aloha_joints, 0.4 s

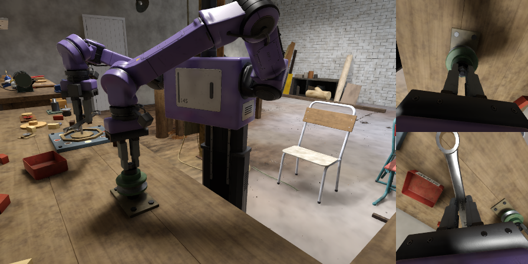R joints 130 58 62 116 -35 -107 51, 442 -234 182, 0 0 -100, -58 82 0, 19. L joints 130 9 47 93 -26 -72 -35, 492 30 110, 0 0 -100, 93 -36 0, 18. Torso joints 754. Base. Camera 876 499 379, -79 -53 -30, -55 83 -1
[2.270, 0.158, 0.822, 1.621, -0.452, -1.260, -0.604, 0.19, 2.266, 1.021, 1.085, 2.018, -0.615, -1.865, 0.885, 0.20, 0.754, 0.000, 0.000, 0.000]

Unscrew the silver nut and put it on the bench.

[2.424, -0.020, 0.617, 1.621, -0.171, -1.112, 0.191, 0.00, 2.267, 1.022, 1.086, 2.018, -0.614, -1.866, 0.885, 0.01, 0.754, 0.000, 0.000, 0.000]
